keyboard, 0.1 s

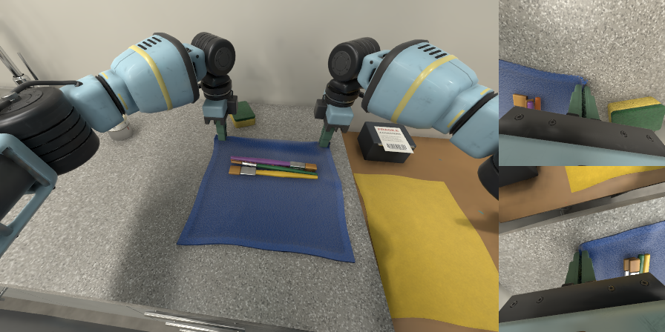R 199 370 434, -2 100 1, -11 1 -99, 3. L -74 371 462, 0 100 0, 12 0 99, 3. Base. Head 7 47. Camera 832, 0 73 68, 100 0 0

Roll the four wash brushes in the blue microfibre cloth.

R> a1 r10 s7 x3 L> a1 r9 s7 x3
